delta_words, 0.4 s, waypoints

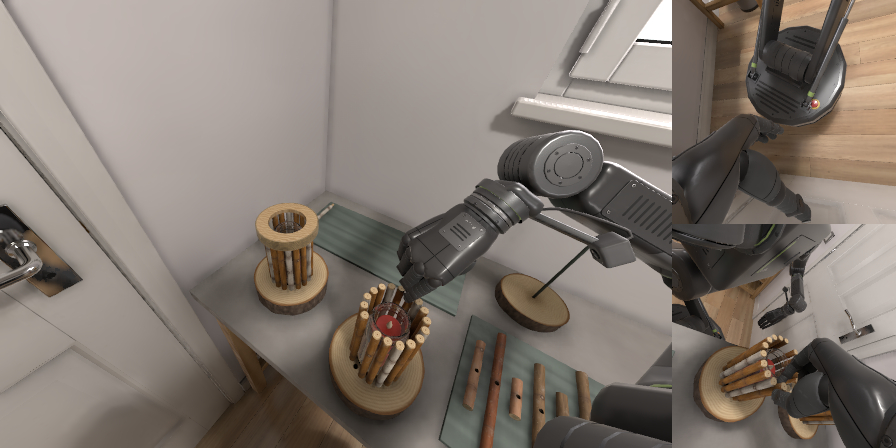R 137 297 201, -15 98 11, -83 -6 -56, 1, tips 16 36 124, 16 57 125, 7 45 63, -10 43 56, -22 42 51. L -299 633 -63, -48 88 -4, -88 -48 2, 96, tips 15 12 123, 21 -106 124, 4 -106 125, -13 -107 122, -28 -104 102. Base. Head -24 32. Camera 1272, 4 65 76, 100 -7 0

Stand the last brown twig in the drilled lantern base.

R down 5 close 1t500501499i500499500m500500500r500499500l500500500 L tipaway 0 B500500500
